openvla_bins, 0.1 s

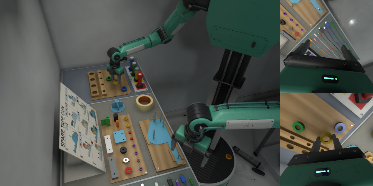R -163 -84 1410, -2 75 66, 84 38 -40, 41. L 179 232 764, 0 75 66, 82 37 -42, 110. Base. Camera 929, 1 -75 -66

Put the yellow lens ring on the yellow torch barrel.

140 115 127 128 117 118 82 128 128 128 128 128 128 255 128 128 128
